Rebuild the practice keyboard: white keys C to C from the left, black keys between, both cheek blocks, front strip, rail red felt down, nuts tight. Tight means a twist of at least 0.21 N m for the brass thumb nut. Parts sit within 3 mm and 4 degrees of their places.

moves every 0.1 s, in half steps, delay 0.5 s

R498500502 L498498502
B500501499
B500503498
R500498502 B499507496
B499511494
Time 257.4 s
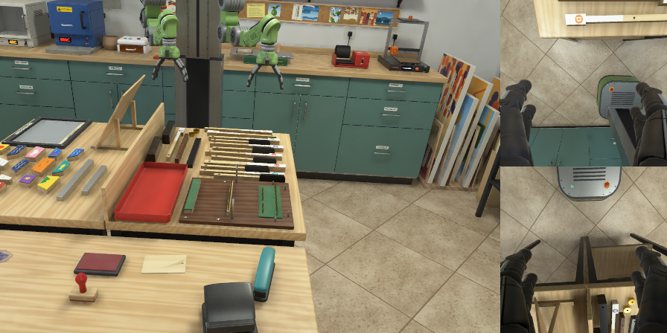C527 R409626729500600500600500493126t518426647i518574647m482574647r482426647e382591795 L520621699500600500400500507126t518574647i518426647m482426647r482574647e490581767

B498514492
B498517490
B498521488
B498525486
B497528484
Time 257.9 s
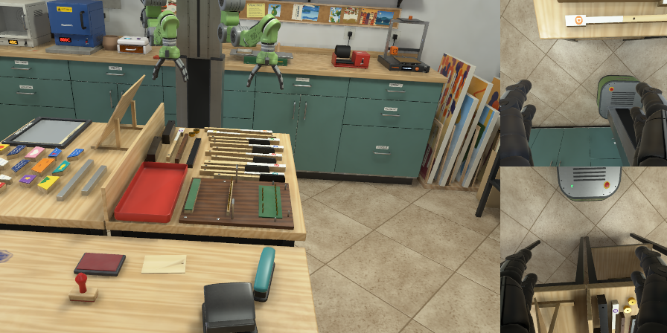C527 R409626729500600500600500493126t518426647i518574647m482574647r482426647e383591796 L520621699500600500400500507126t518574647i518426647m482426647r482574647e491581766

L502500502 B497531482
B497534480
B497537478
B496540477
B496543475
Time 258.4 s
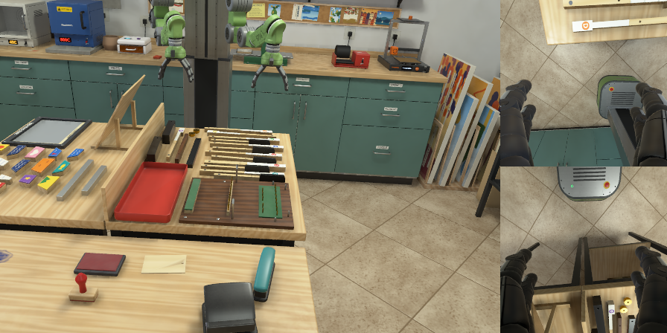C527 R417626730500600500599500488126t518426647i518574647m482574647r482426647e392591798 L526621695500600500401500512126t518574647i518426647m482426647r482574647e499581764

B496545474
B496548472
B496551471
B496554469
B495555468
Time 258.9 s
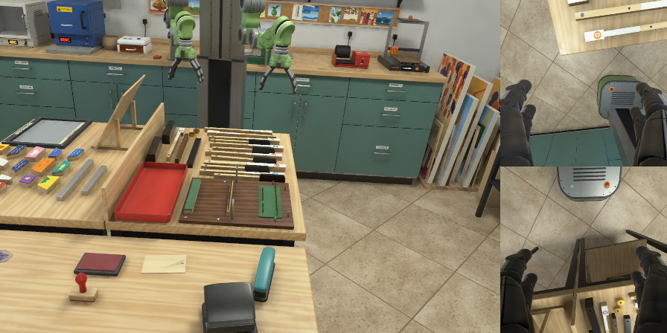C527 R429626731500600500598500480126t518426647i518574647m482574647r482426647e409591801 L535621688500600500402500520126t518574647i518426647m482426647r482574647e513581759

B495557467
B495559466
B495561465
B495563463
B495564462
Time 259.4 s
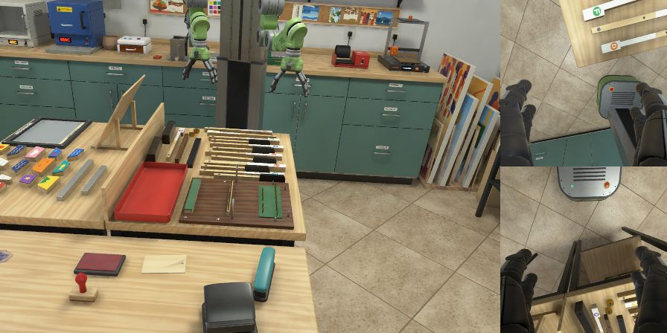C527 R446626731500600500595500470126t518426647i518574647m482574647r482426647e432591802 L547621676500600500405500530126t518574647i518426647m482426647r482574647e532581750

B495565462
B495566462
B495568461
B495568461
B495568460
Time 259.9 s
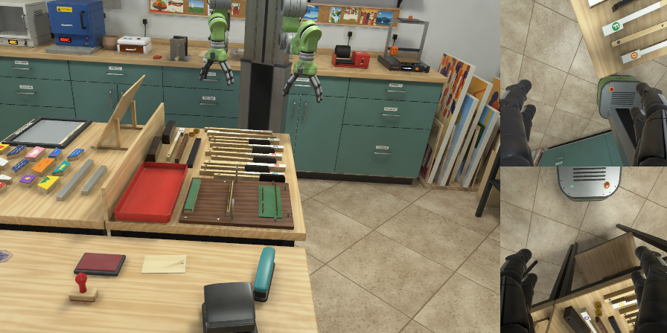C527 R466626729500600500591500457126t518426647i518574647m482574647r482426647e462591801 L559621662500600500409500543126t518574647i518426647m482426647r482574647e554581737

B495569460
B495569460
B495569460
B495569460
B495568461
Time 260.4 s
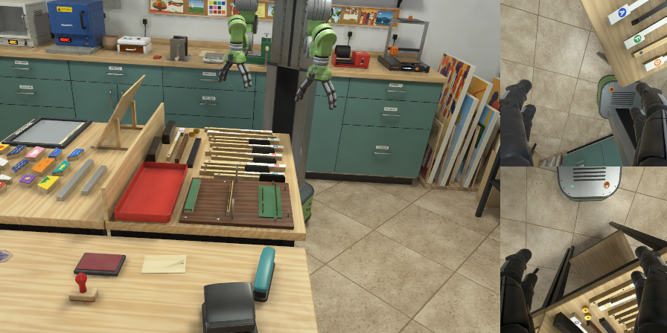C527 R488626723500600500583500445126t518426647i518574647m482574647r482426647e494591795 L570621643500600500417500555126t518574647i518426647m482426647r482574647e575581718

B495567461
B495567461
B495566462
B495565462
B495563463
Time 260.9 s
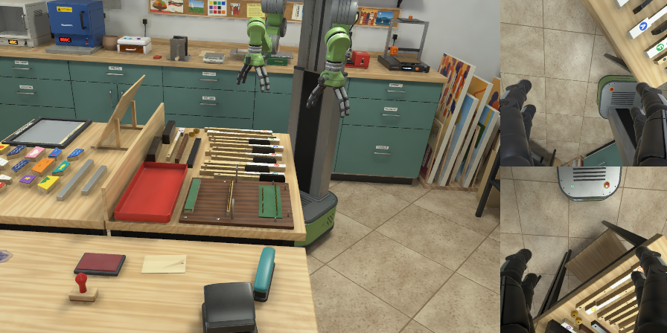C527 R507626715500600500575500434126t518426647i518574647m482574647r482426647e525591785 L578621625500600500425500566126t518574647i518426647m482426647r482574647e595581696

B495562464
B495561465
B495559466
B495557467
B496554468
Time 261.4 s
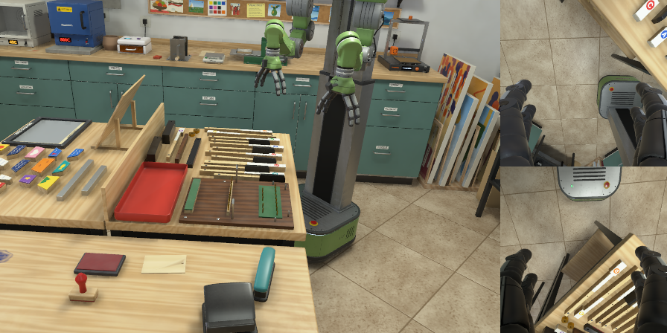C527 R526626704500600500565500424126t518426647i518574647m482574647r482426647e554591770 L583621604500600500435500576126t518574647i518426647m482426647r482574647e610581673

B496552469
B496550471
B495548473
B496545474
B496542475
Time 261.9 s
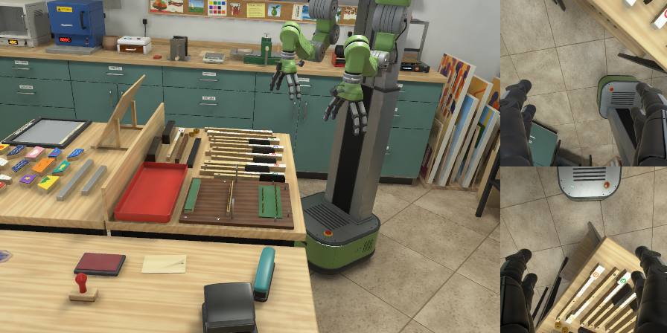C527 R543626690500600500554500416126t518426647i518574647m482574647r482426647e578591753 L586621583500600500446500584126t518574647i518426647m482426647r482574647e621581650

B497539477
B497536479
B497533481
B497530483
B497526485
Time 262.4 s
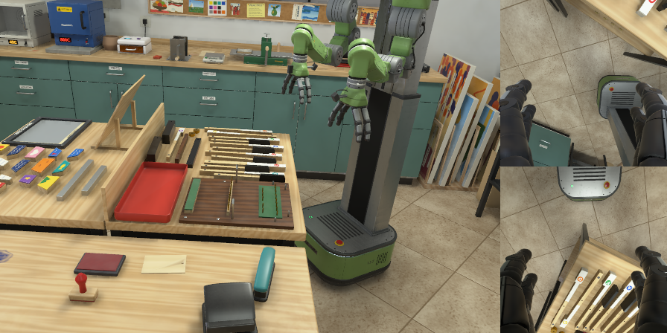C527 R553626680500600500546500411126t518426647i518574647m482574647r482426647e597591738 L586621569500600500454500589126t518574647i518426647m482426647r482574647e628581630

B498523487
B498520489
B498516490
B498512492
B499509494
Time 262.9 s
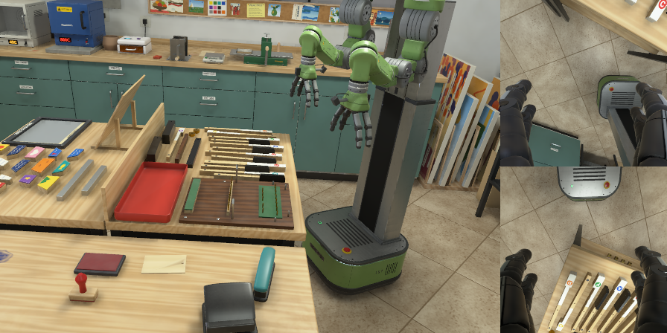C527 R561626670500600500538500408126t518426647i518574647m482574647r482426647e608591725 L585621557500600500462500592126t518574647i518426647m482426647r482574647e631581615

B500506497
hold
B501504499
B504508497
B507515494
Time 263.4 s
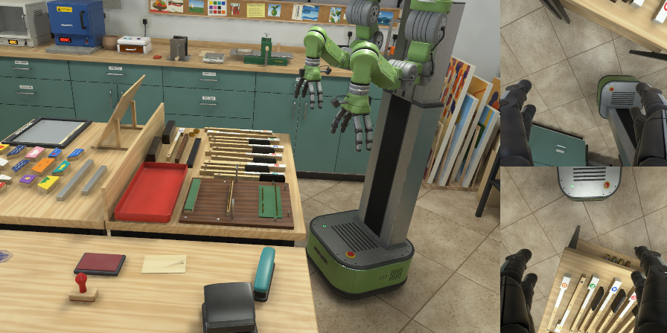C527 R565626666500600500535500406126t518426647i518574647m482574647r482426647e614591718 L584621552500600500465500594126t518574647i518426647m482426647r482574647e633581607

B510521492
B513527490
B516532488
B519537486
B521542484
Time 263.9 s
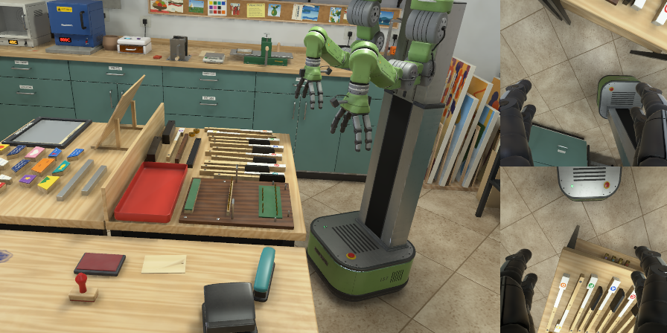C527 R565626664500600500534500406126t518426647i518574647m482574647r482426647e615591715 L583620550500600500466500594126t518574647i518426647m482426647r482574647e633581605

B524547483
B526551481
B527554480
B529557478
B530560478
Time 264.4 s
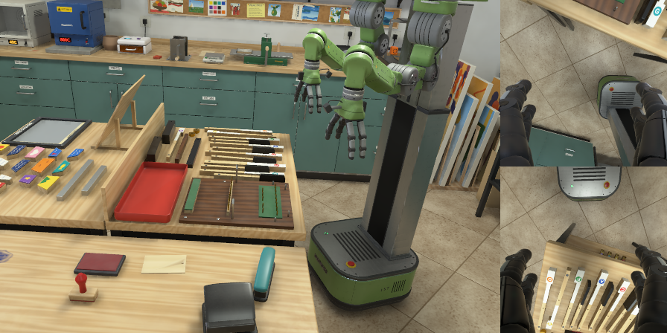C527 R562626649500600500530500404126t518426647i518574647m482574647r482426647e614591701 L575621535500600500470500596126t518574647i518426647m482426647r482574647e627581589

B531562477
B532563476
B534564475
B533565476
B533564476
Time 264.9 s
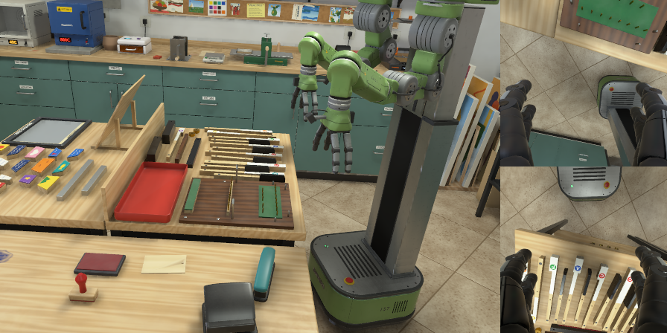C527 R555626625500600500522500403126t518426647i518574647m482574647r482426647e611591673 L559621510500600500478500597126t518574647i518426647m482426647r482574647e616581561

B532563476
B532562476
B531561477
B530558479
B527554480
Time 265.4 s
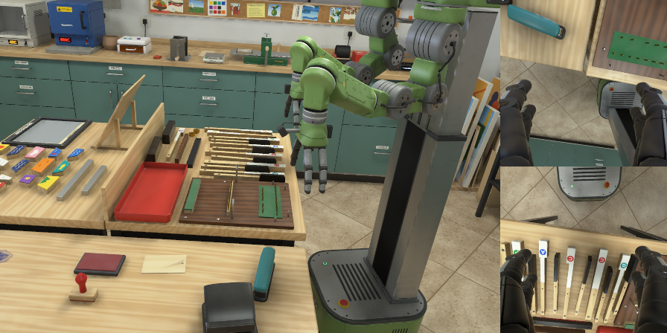C527 R544626596500600500514500401126t518426647i518574647m482574647r482426647e604591640 L538621481500600500486500599126t518574647i518426647m482426647r482574647e600581528

B526551481
B524547482
B522543484
B519538486
B516533488
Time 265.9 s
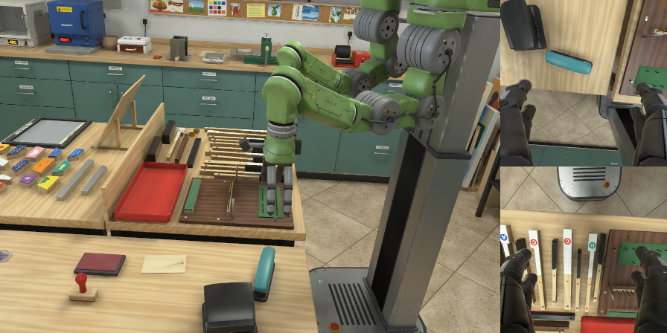C527 R531626571500600500505500400126t518426647i518574647m482574647r482426647e595591609 L516621456500600500495500600126t518574647i518426647m482426647r482574647e581581497

B513527489
B510522491
B508516494
B505510497
hold
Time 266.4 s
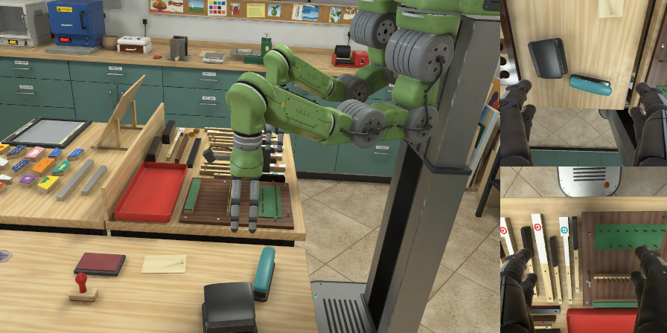C527 R521626553500600500499500400126t518426647i518574647m482574647r482426647e587591586 L499621440500600500501500600126t518574647i518426647m482426647r482574647e566581476

hold
hold
hold
hold
hold
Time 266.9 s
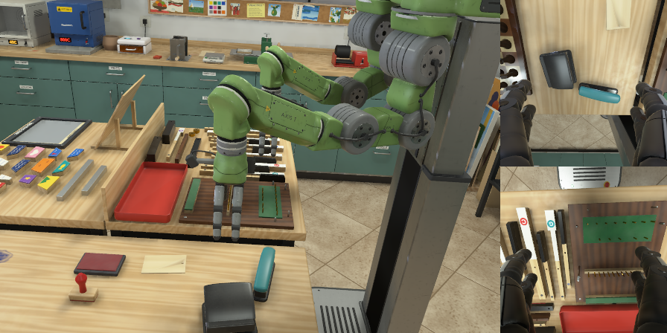C527 R517626546500600500497500400126t518426647i518574647m482574647r482426647e583591576 L492621434500600500503500600126t518574647i518426647m482426647r482574647e559581467

hold
hold
hold
hold
E490503
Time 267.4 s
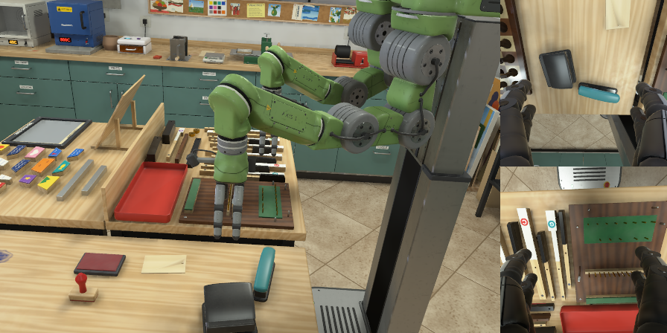C527 R517626547500600500497500400126t518426647i518574647m482574647r482426647e583591576 L492621434500600500503500600126t518574647i518426647m482426647r482574647e558581467

E465510
E433519
E407527
E399529
E413525
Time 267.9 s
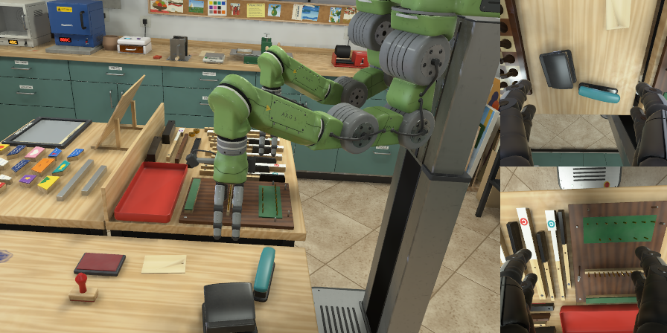C527 R517626547500600500497500400126t518426647i518574647m482574647r482426647e583591576 L492621434500600500503500600126t518574647i518426647m482426647r482574647e558581467

E443516
hold
hold
hold
hold
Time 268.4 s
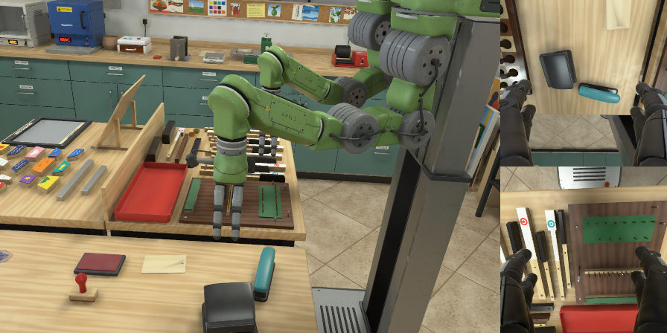C527 R517626547500600500497500400126t518426647i518574647m482574647r482426647e583591576 L492621434500600500503500600126t518574647i518426647m482426647r482574647e558581467

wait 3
Rt500495498i500505498m500505498r500495498
Rt500486492i500515493m500515493r500485493
Rt500478485i500523486m500523486r500477486
Rt500478483i500523484m500523484r500477484
Ri500516487m500516487r500484487
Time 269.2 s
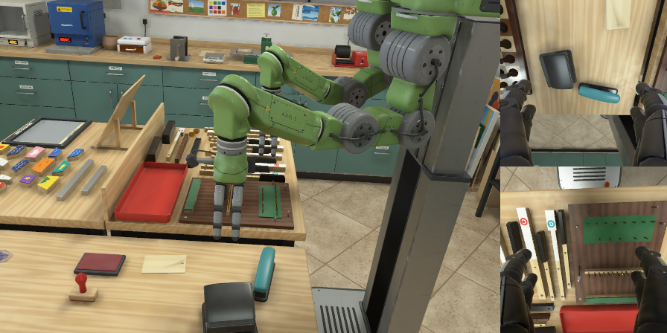C527 R517626547500600500497500400126t518426647i518574647m482574647r482426647e583591576 L492621434500600500503500600126t518574647i518426647m482426647r482574647e558581467

Ri500509493m500509493r500491493
Rt500498498
hold
R499500503t500503502i500497502m500497502r500503502 L503498501
R489500511t500508507i500490506m500490506r500510506 L508500493500498500500
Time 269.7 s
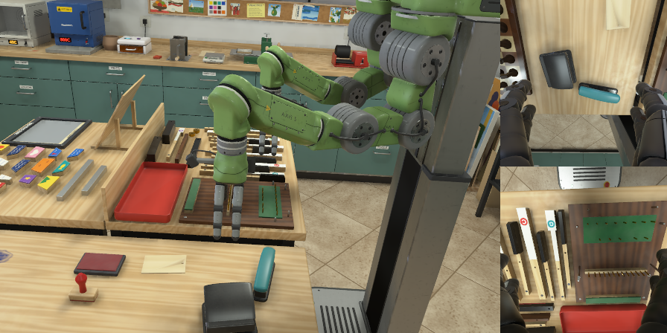C527 R517626547500600500497500400126t518403631i518596633m482596633r482404633e583591576 L492621434500600500503500600126t518574647i518426647m482426647r482574647e558581467

R475498525t500512509i500487508m500487508r500513508 L514500482500494500500
R453498549t500512509i500488507m500488507r500512507 L525502466500488500500
R432500572t500513509i500489507m500489507r500511507 L539504450500484500500
R421510595t500510507i500489507m500489507r500511507 L555506431500478500500
R420522609t500509507i500488508m500488508r500512508 L567506420500472500500
R429544620t500509506i500489507m500489507r500511507e454514525 L578508414498468501500
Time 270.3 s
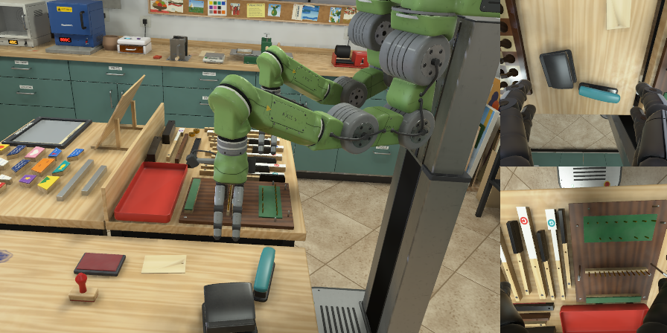C527 R516626547500600500497500400126t518402630i518599631m482599631r482401631e582591576 L493621433500600500503500600126t518574647i518426647m482426647r482574647e559581466

R441564624t500509504i500489505m500489505r500511505 L585508415497468499500
R457580625t500509501i500488502m500488502r500512502e481520518 L591508421499468498500e527512476
R470582619t500507500i500488501m500488501r500512501 L594506427500470500500
R482582608i500489500m500489500r500511500 L595508430498470501500
R492576589t500503500i500489500m500489500r500511500 L594508437497470499500
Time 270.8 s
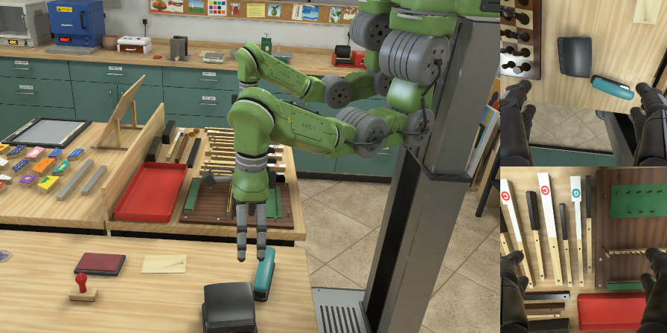C527 R501628564501600500497500400126t518419642i518583641m482583641r482417641e570591578 L502622420500600501488499599126t518574647i518426647m482426647r482574647e563581462

R499558563t500506500i500489500m500489500r500511500 L580506451499474498500
R502536538t500510500i500489500m500489500r500511500 L565504464499480498500
R503516518t500510500i500489500m500489500r500511500 L544502476499488498500
Rt500510500i500489500m500489500r500511500 L529502486499492498500
Rt500509500i500489500m500489500r500511500 L513500495
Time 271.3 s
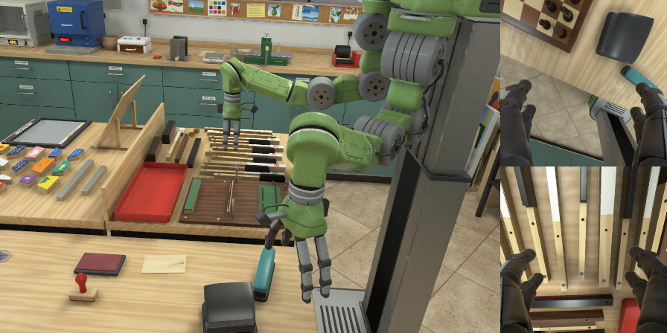C527 R488646596501600499497499400118t518432647i518565647m482565647r482435647e562596587 L525625398499600501460499592126t518574647i518426647m482426647r482574647e572584456

Rt500509500i500489500m500489500r500511500
Rt500509500i500488500m500488500r500512500
Rt500509500i500488500m500488500r500512500
Rt500509500i500488500m500488500r500512500 L503498501
Rt500510500i500487500m500487500r500513500
